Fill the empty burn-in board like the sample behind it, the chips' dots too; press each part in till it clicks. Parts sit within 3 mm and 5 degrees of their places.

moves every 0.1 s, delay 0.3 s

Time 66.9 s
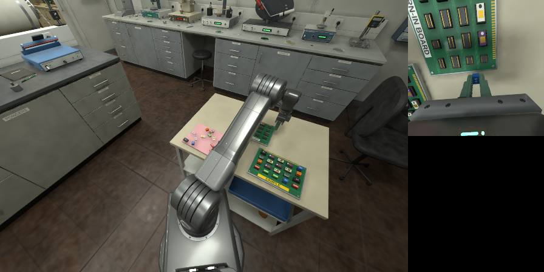C549 R617672418500600500556500583015e554570365

R489499524500498500500
R490499520501498500500
R494498512
hold
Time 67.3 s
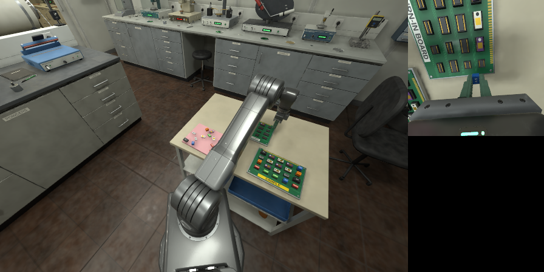C549 R615672423500600500555500583015e553573367

R499499499
hold
R499500499
R500505499
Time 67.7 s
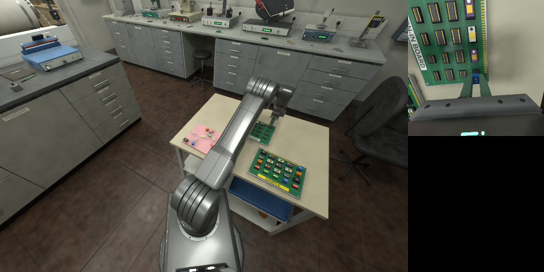C549 R613672428500600500554500584015e552575369

R500510499
R499510499
R499507500
R499505500
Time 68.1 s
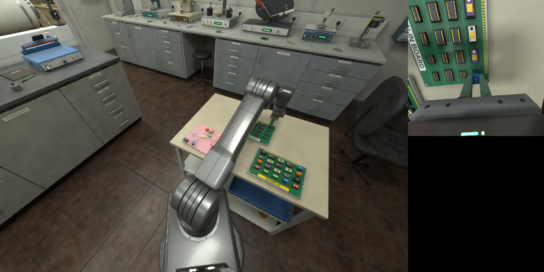C549 R613674428500600500554500584015e552576369

R499505499
R499507499
R499509499
R499512499
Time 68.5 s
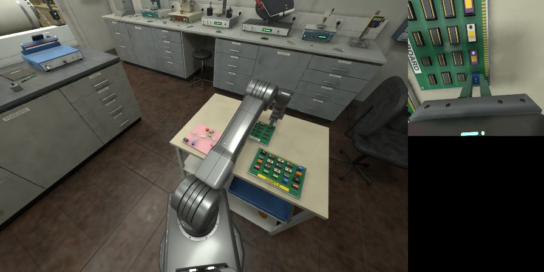C549 R613677429500600500554500584015e552578370

R499516499
R499516499
hold
hold
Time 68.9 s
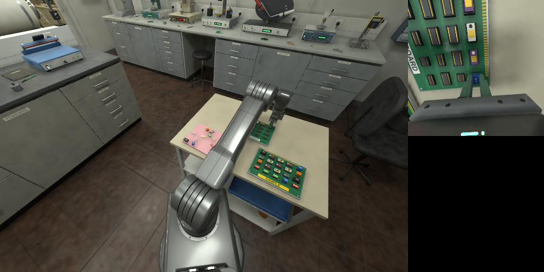C549 R613678429500600501554499584015e553579371

R499508499
R499501499500500500510
R499499499500500500507
hold
hold
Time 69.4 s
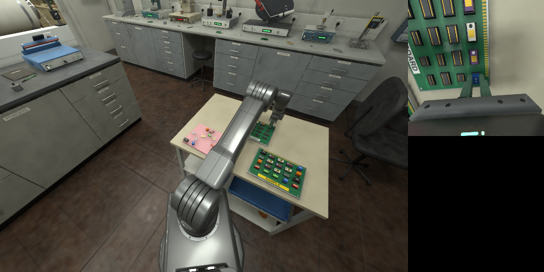C549 R613678429500600500554500584015e553580371

hold
hold
hold
hold
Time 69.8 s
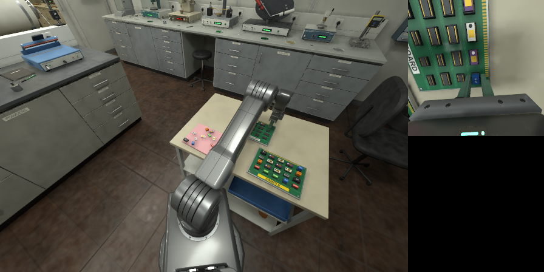C549 R613678428500600500554500584022e552579370

hold
R499495499
R498490499
R496487499
R492487498
R481488496
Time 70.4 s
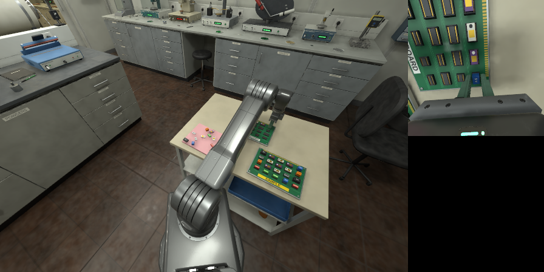C549 R613677428500600500554500584022e552578370

R467491494
R451493492500501500500
R439495490500502500500
R434497489500502500500
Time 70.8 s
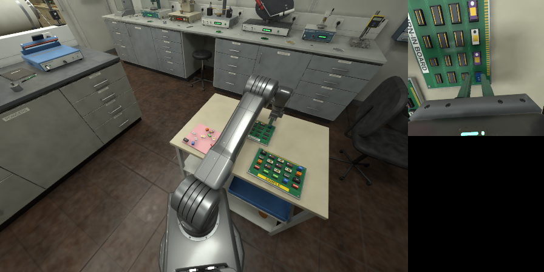C549 R609673428500600500554500584022e549572369

R434499488500502500500
R434499488499502500500
R434499488499502500500
R434499489
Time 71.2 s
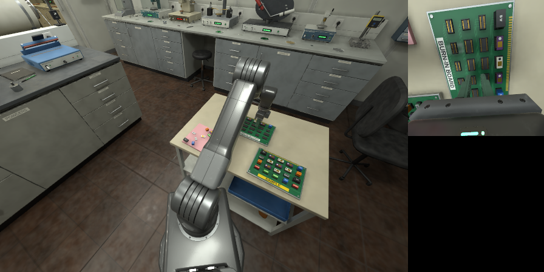C549 R585671424500600501556499583022e536556367

R434499489500502501500
R434499489
R434499488500502500500
R434499488500502500500
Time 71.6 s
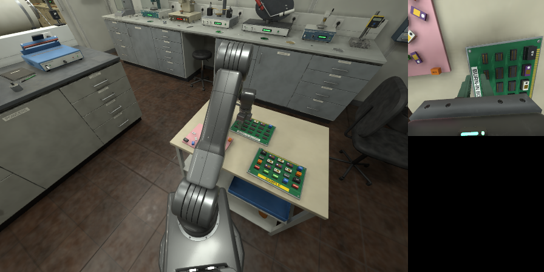C549 R556671419501600500558500582022e521546365

R434499489500502501500
R434499489
R435500489500501500500
R441501490500502500500
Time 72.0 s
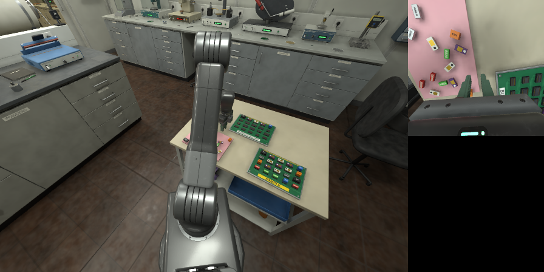C549 R528671415501600500560500580022e504539363

R450503491
R463505493500501501500
R475507495
R486507497
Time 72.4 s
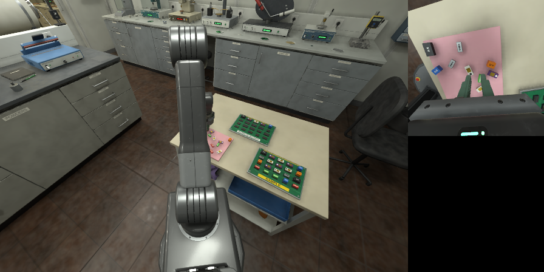C549 R501671411501600500562499578022e488536360

R493506498
R497503499
hold
hold
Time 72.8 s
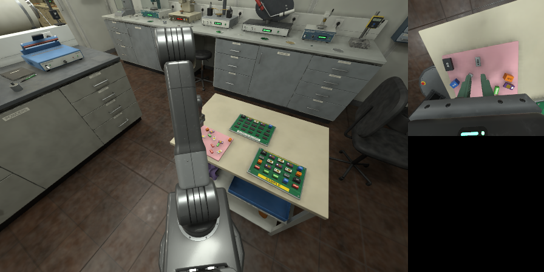C549 R489674408500600500563500578022e481537360

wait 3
R501499500
hold
R501500499
hold
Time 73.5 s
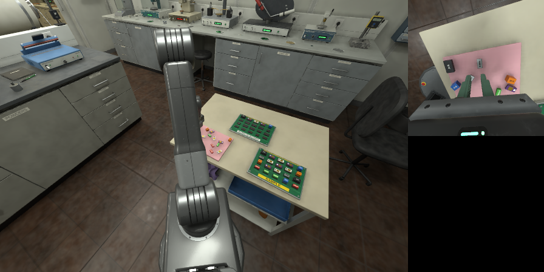C549 R488675408500600500563500578022e480537360

hold
R496499506
R492499513500499500500
R490499516500498500500
R492500513
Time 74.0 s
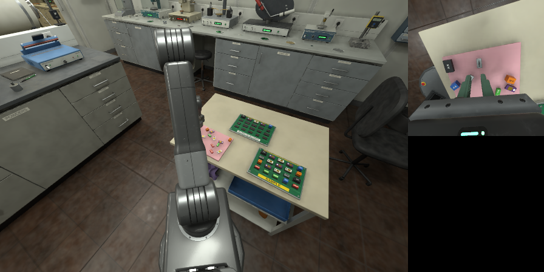C549 R488675409500600500563500578022e481537360

R495500507
R498499502
hold
hold
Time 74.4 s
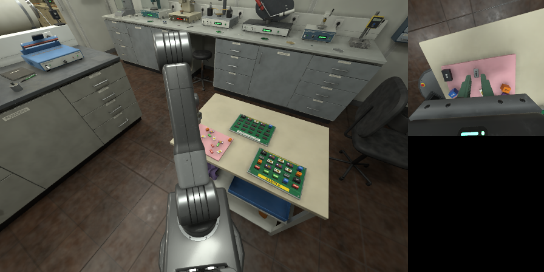C549 R484675415500600500562500579022e479540362

R500506500
R500513500
R500513499
R500510499
hold
